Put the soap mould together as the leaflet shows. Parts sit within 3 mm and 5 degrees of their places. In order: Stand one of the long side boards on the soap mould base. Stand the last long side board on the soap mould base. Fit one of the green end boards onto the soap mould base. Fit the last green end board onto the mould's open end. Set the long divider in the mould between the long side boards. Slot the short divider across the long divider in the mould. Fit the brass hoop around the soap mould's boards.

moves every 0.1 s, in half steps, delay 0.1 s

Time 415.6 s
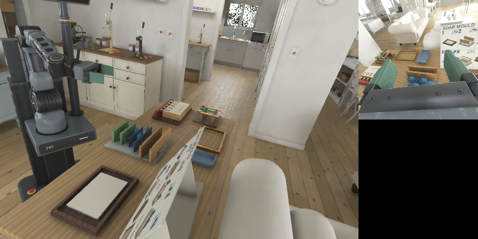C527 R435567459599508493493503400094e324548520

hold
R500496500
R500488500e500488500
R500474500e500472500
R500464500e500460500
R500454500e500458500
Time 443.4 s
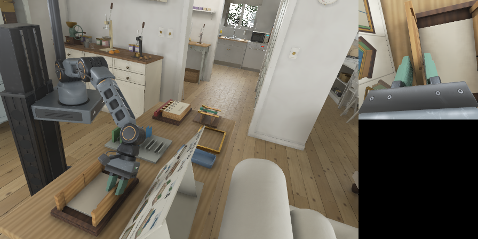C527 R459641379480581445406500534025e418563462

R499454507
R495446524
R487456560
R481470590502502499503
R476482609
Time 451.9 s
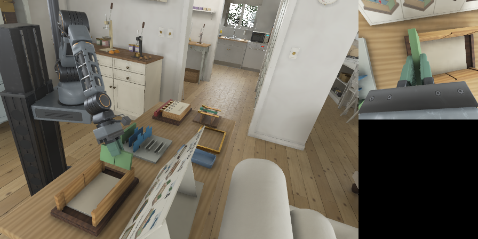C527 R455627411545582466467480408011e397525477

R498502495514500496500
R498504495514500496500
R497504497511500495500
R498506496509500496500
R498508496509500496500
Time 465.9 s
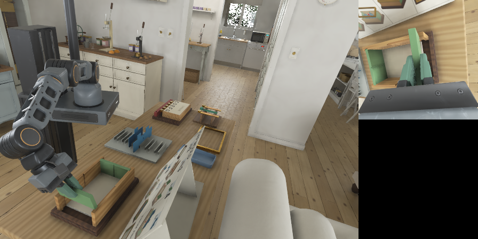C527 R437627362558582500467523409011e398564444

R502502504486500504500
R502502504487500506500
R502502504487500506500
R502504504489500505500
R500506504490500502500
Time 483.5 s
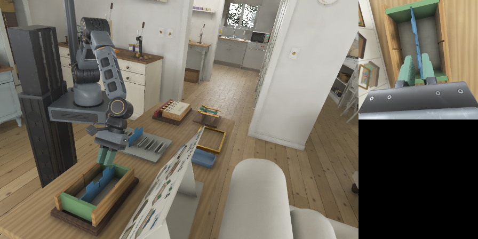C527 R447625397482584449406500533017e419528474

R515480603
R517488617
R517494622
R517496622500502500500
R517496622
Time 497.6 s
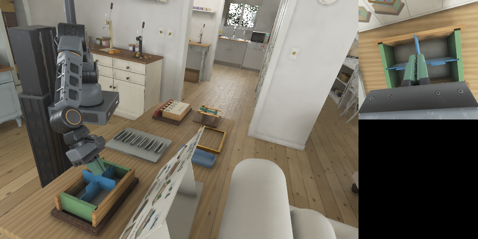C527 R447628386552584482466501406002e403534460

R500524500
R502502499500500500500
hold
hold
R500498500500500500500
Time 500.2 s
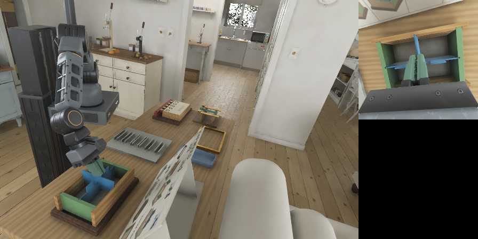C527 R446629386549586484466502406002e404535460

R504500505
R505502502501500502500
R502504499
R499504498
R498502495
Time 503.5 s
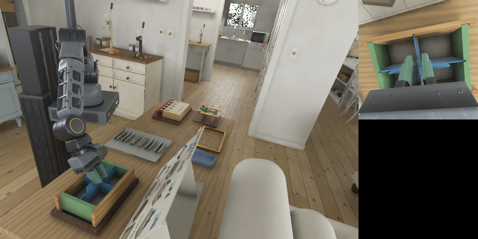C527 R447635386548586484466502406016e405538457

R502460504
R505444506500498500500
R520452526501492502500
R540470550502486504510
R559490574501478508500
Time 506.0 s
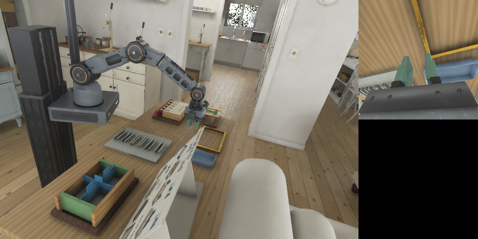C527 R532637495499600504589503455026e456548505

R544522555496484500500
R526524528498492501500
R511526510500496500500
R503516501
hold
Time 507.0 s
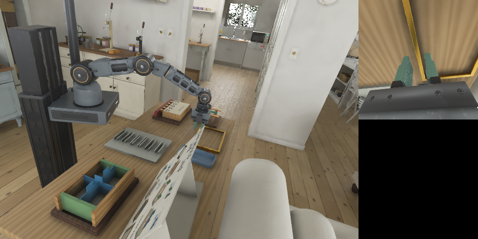C527 R541646506498600501594502465026e463564512

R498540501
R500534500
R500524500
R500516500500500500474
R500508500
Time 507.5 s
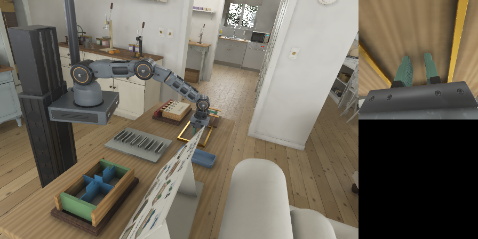C527 R540655506499600500594501465026e464569512

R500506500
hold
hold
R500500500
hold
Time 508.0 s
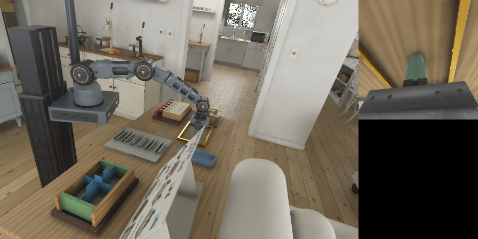C527 R540656506499600500594502465000e464571512

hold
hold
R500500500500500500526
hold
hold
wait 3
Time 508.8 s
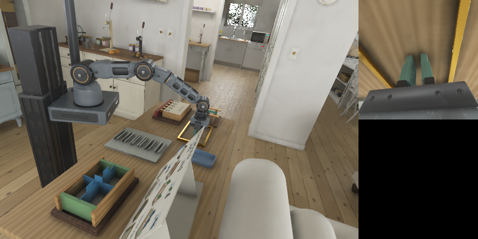C527 R540657506499600500594502465018e464571512

hold
hold
R500490500
R500474500
R500462500
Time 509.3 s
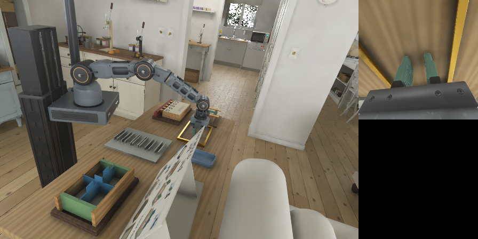C527 R540655506499600500594501465026e464570512

R500460500
R500460500
R500460500
R499468498
hold
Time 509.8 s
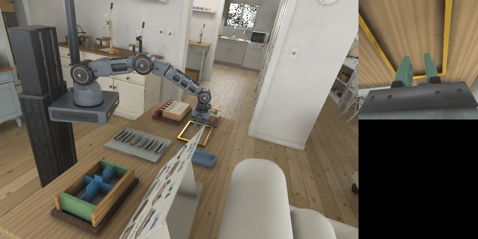C527 R541644506499600500594501465026e463563512

R500498500
hold
hold
hold
R488500508
R474500516
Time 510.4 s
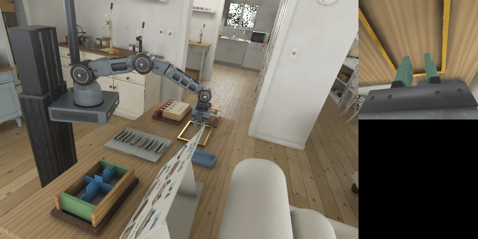C527 R540643506499600500594502465026e462562512

R456498528
R441500539
R435502542
R440508538500498500500
R460524524
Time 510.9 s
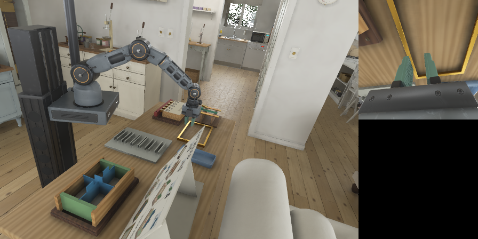C527 R526644515499600500594501465026e457548516

R483540512
R495546504
R500540500
R500530500
R500522500500500500474
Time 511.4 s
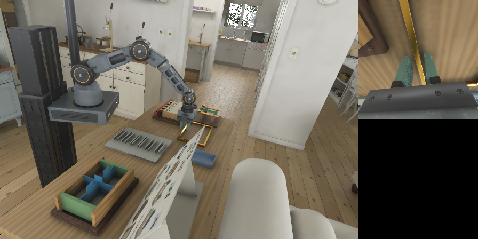C527 R522654517499600500594501466026e457549518

R500514500
R502506499
hold
hold
hold
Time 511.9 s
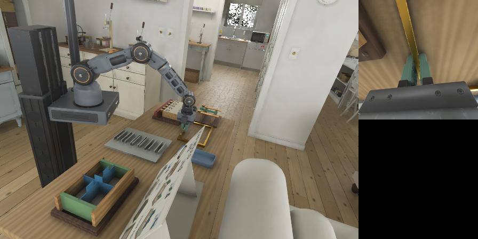C527 R522656517499600500594501466009e458551518

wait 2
R500494500
R500484500
R500466500
R499450498
R498430495
R493420490
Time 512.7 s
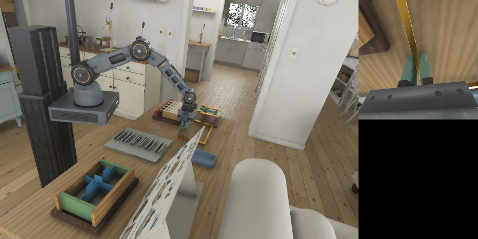C527 R522650517498600501594502466010e457547518

R484424479
R476436465
R464452448502500499500
R455466437
R449480431
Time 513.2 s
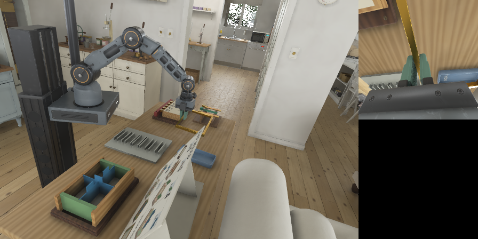C527 R516632510498600501594502466010e448534514

R446490428
R445496426
R445496426
R446494428500502500500
R446494428
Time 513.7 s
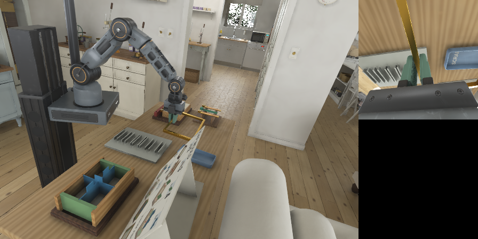C527 R501630490498600502594503466010e438526506

R447494425
R447494425
R445494426498500501500
R445494426
R446494428500500500500
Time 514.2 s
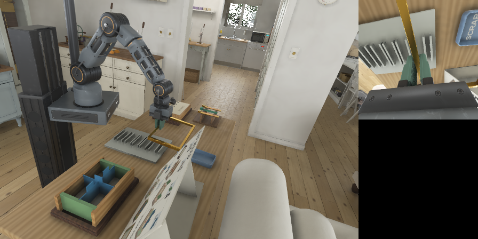C527 R486629470497600503594504466010e431522497

R446494428
R445494426
R445494426
R445494426500500500500
R446494428
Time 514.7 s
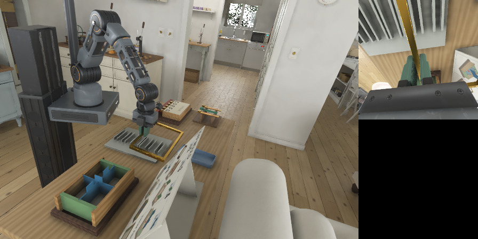C527 R471628450497600504594504466010e423521489

R446494428
R446494428
R445494426
R445494426500500500500
R446494428
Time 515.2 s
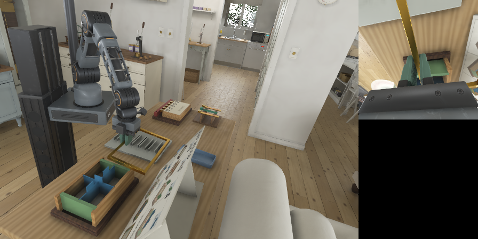C527 R456627430496600505594505466010e417523480

R446494428
R446494428
R446494428
R446496428500500500500
R447498430
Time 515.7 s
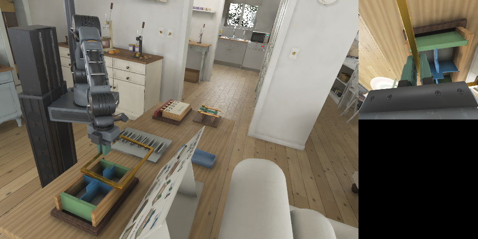C527 R440626410496600506594505466010e411528470

R452500436
R459504448
R472508462
R483514477
R493516490
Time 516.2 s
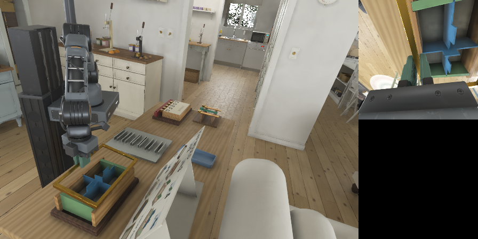C527 R428627394496600506594506466010e407535461

R498512496
R500506500
hold
hold
hold
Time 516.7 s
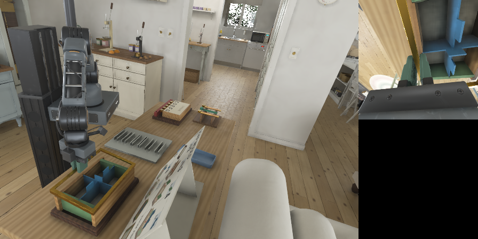C527 R427631393496600506594506466010e407537459

hold
R502500499498500496500
R502504499498500495500
R500506500498500495500
R501506502498500495500
R503506501498500495500
R503508501498500495500
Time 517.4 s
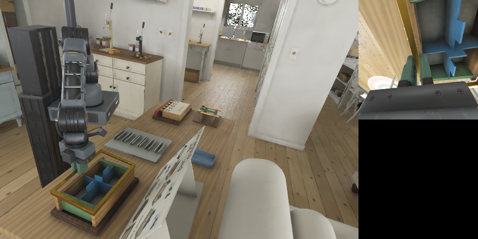C527 R427633393498600505594503466010e406537459

R501506502498500495500
R500500504
R500498504
R502500504497500499500
R501502502
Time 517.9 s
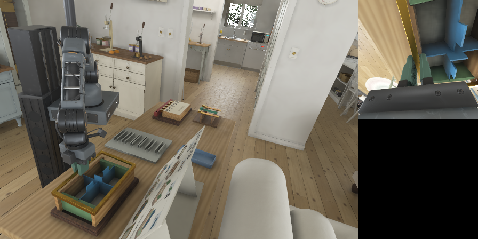C527 R428634394501600503594500466010e406537459

R500500500496500500500
R498502501
R498504501
R498504501
R498504501
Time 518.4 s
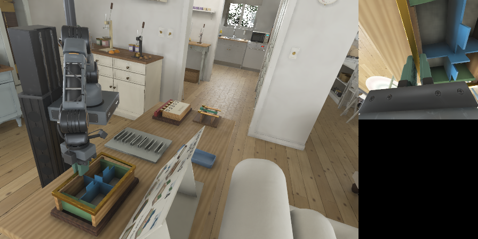C527 R427636394500600501594501466010e406536459

hold
R500500500
R499500498
hold
R499498498
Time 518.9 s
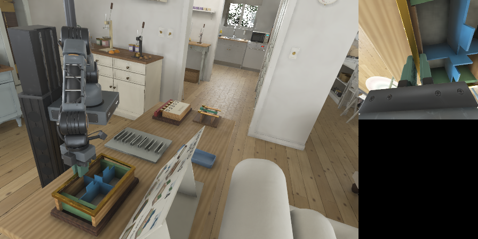C527 R427637394500600501594501466010e406537459

R500498500
R501498502498500496500
hold
R501498502
R502500499
R502502499
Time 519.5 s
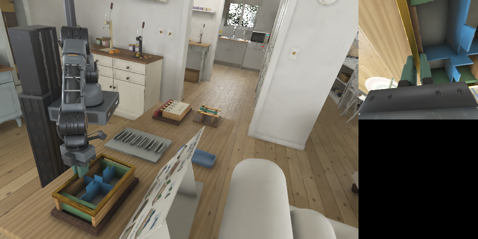C527 R427637394501600501594500466010e406537459

R502504499
hold
hold
R500498500
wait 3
R500500500500500500514
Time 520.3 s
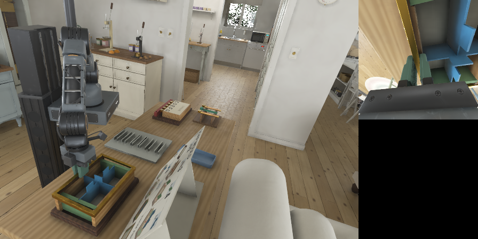C527 R427637394501600501594500466010e406537459

hold
hold
hold
hold
hold
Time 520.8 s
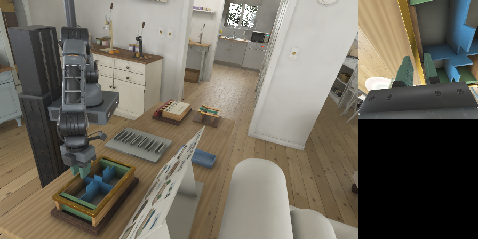C527 R427637394501600501594500466024e406537459

R500498500
R500490500
R500472500500500500540
R501446502500500500540
R498426510500500500540
R491418528500500500540
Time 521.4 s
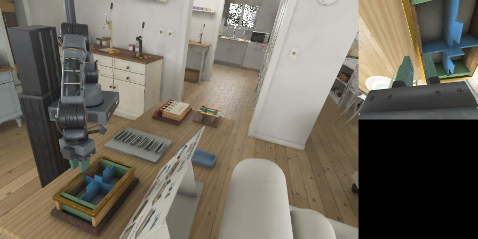C527 R427629394501600501594500466028e405534461

R485422544500500500540
R482434554500500500540
R483450551500500500540
R488468538500500500534
R495484522
